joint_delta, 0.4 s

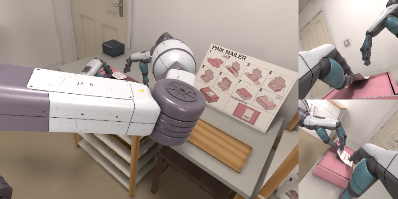R joints 103 42 -80 84 115 -59 -57, 780 -98 126, 0 13 -99, 5 99 13, 119, tips 22 -14 152, 30 129 154, 6 131 155. L joints 49 24 -55 117 -55 -77 84, 714 33 114, 81 8 -58, -54 -30 -79, 0, tips 22 -49 153, 29 -63 154, 6 -61 154. Torso joints 418. Base. Camera 135 -665 641, 64 47 -60, 64 -76 9

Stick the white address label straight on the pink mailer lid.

R489442497469484512500500t500500500i500500500m500500500 L487503493494485502516501t501491497i500506498m500502499 B500500500
